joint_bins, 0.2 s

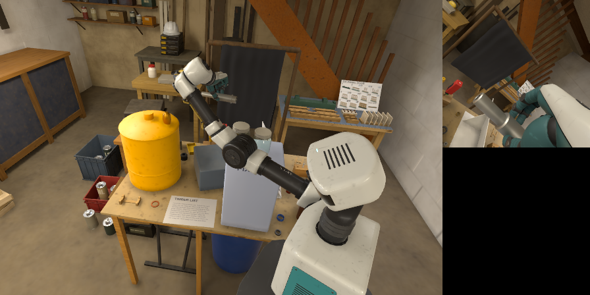R joints 94 -2 40 -63 -107 33, 578 -357 627, -12 -40 -91, 34 -88 34, 23, tips 17 28 124, 24 66 125, 6 65 125, -10 43 56, -22 42 50. Torso joints 408. Base. Camera 20 435 1038, 45 -68 -57, -81 -59 5

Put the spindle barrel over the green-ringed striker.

128 128 127 128 128 128 22 128 128 128 128 128 128 128 128 128 128 128 128 128 128 128 128 91 108 122
